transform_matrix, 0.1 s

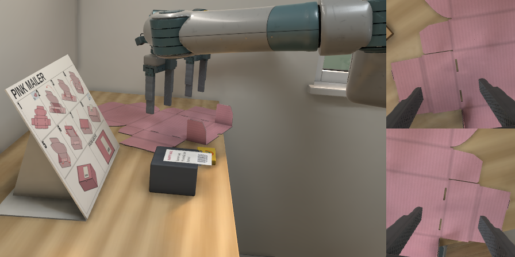R 680 -237 101, -2 2 -100, 0 -100 -2, 100. L 680 28 101, -1 -2 -100, -1 -100 2, 100. Base. Camera 37 1199 475, 39 -87 -31, -90 -43 8
right matrix: 1.000 0.003 -0.016 0.680 0.004 -1.000 0.023 -0.237 -0.015 -0.023 -1.000 0.101; gripper: 0.100
left matrix: 1.000 -0.009 -0.009 0.680 -0.009 -1.000 -0.024 0.028 -0.009 0.024 -1.000 0.101; gripper: 0.100
base: 0.000 0.000 0.000

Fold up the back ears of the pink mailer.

right matrix: 1.000 0.004 0.000 0.742 0.004 -0.999 0.033 -0.247 0.000 -0.033 -0.999 0.096
left matrix: 1.000 -0.008 0.001 0.743 -0.008 -0.999 -0.034 0.036 0.001 0.034 -0.999 0.096
